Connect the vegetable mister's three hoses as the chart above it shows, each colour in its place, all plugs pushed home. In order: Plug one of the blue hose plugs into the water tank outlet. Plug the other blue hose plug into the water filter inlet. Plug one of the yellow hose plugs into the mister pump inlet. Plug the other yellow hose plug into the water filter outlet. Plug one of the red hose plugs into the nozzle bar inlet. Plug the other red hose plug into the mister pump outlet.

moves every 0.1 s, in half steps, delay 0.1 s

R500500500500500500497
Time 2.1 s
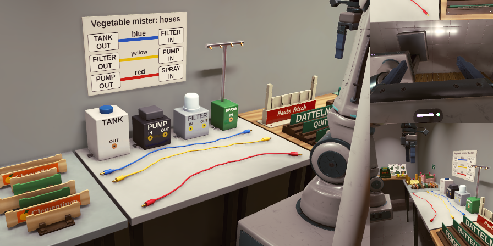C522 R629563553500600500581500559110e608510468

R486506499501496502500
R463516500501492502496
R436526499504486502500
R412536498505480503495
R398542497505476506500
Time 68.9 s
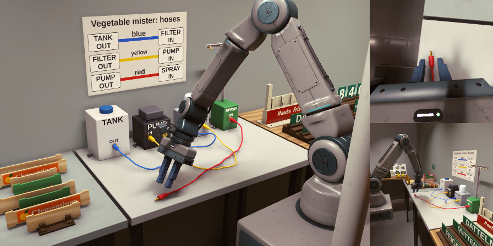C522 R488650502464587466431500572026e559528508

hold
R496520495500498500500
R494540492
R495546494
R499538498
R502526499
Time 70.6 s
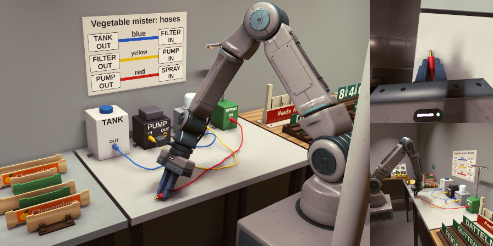C522 R487656501462587468435500576014e557531512

R500426518501534502500e535446436
R499428527500538500500
R503436534500540500500
R504448541500540500500
R506454547500538500500
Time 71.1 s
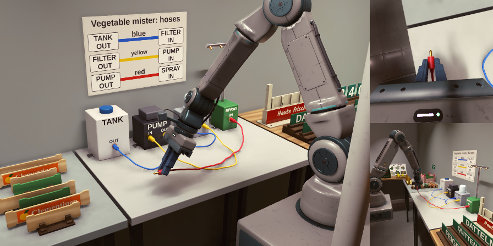C522 R487640508454587481461500592014e564522500

R507462554500538500500
R508468559500538500500
R509476563500538500500
R510480568500538500500
R510486573501540502500
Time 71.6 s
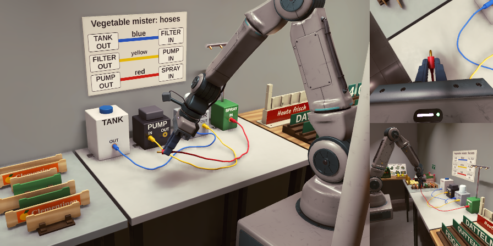C522 R489632524450587499498500600014e570517492

R512490576501540502500
R515496579502538499500
R514498582502538499500
R512502582500538500500
R512506582500540500500
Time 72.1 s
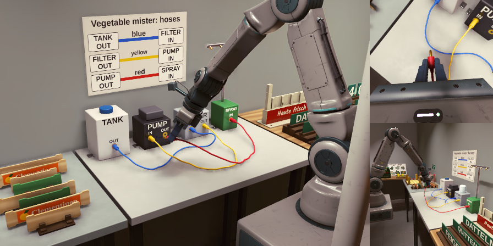C522 R492630545453587516533500594014e567518493

R512512582500540500500
R509516582500538500500
R506520581502538499500
R505526580502540499500
R499536577503540500500
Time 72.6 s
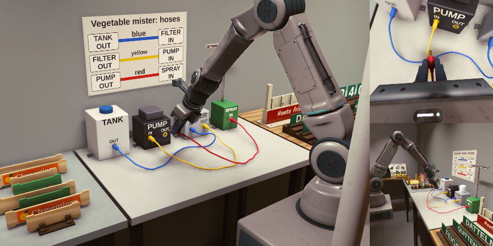C522 R494634564461587530561500579014e559522496

R496546576501538502500
R493554569500534500500
R488554557500530500500
R488544539503522500500
R492532522503512500500
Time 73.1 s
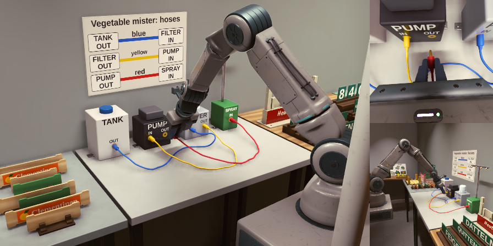C522 R492647582472587541582500557014e541535501

R498516510500506500500
hold
hold
hold
R492500509e487510498
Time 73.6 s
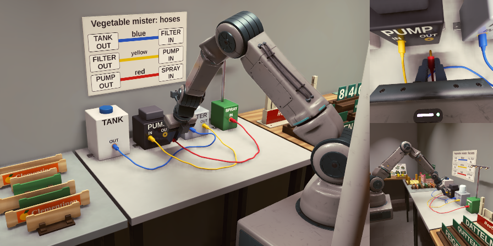C522 R491650584473587542584500554014e537539502

R487500519499500498500
R486500520
R489498517
R492498515
R493500514
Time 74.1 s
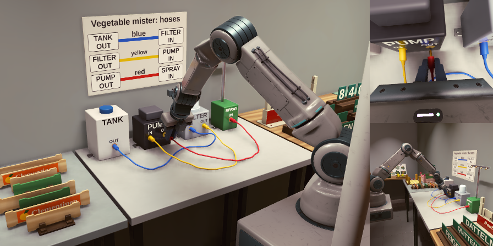C522 R488650588474587542584499554014e533543502

R492500512
R492500512
R492498515
R490498516
R489496517503500503500
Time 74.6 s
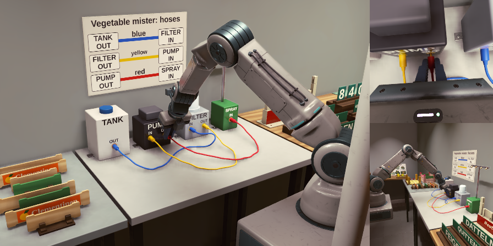C522 R486650591475588541584499554014e532546503

R488496520
R485496523505500503500
R485494529
R485494526507500505500
R483494530
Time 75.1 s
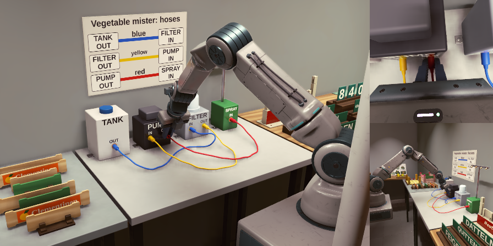C522 R485650592474588541584500554014e531547504

hold
hold
R490494519508500504500
R495496510507500502500
R500496503504500502500
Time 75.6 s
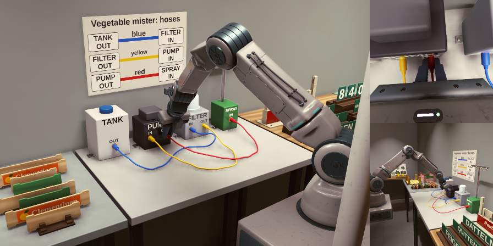C522 R485650592474588541584500554014e531547505

R502498499
R503498497
hold
hold
R503498497500500500512
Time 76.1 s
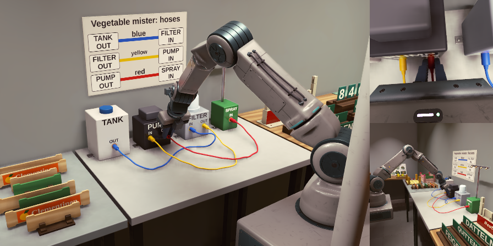C522 R485650592474587541584500554014e532546505

hold
hold
hold
R500496497
R508480485
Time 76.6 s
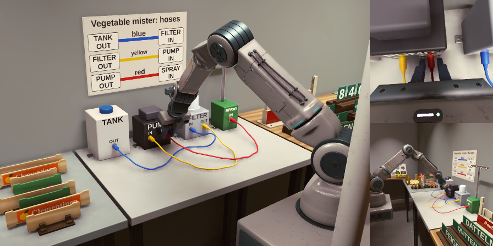C522 R486650592474587541584500554026e532546504

R520462470
R530440451
R538426439
R541420434
R543422433501500502500
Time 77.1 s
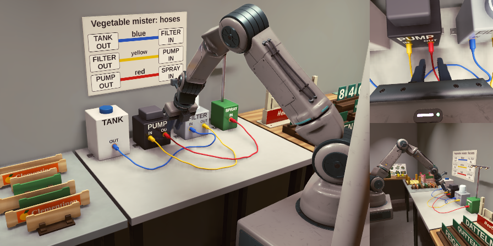C522 R492637581473587542584500554026e538535495

R539430438
R534440445e541460434
R525456461e528474450
R516472476499502498500
R509486489
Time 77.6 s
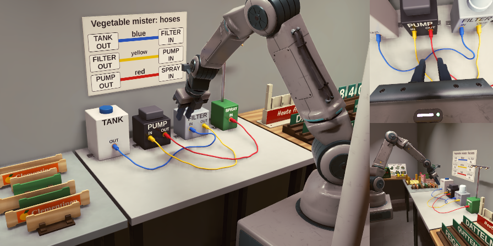C522 R501621567473586542584500554026e551522479

hold
hold
hold
hold
hold
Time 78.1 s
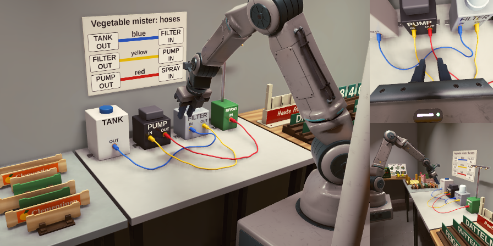C522 R502620567474587542584500554026e552521477

hold
hold
hold
hold
hold
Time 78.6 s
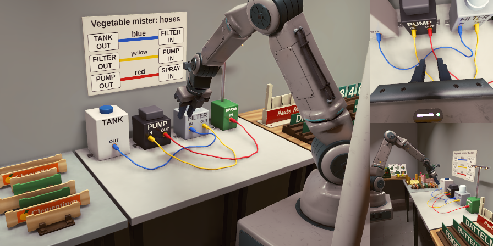C522 R502620567474587542584500554026e552521477

done
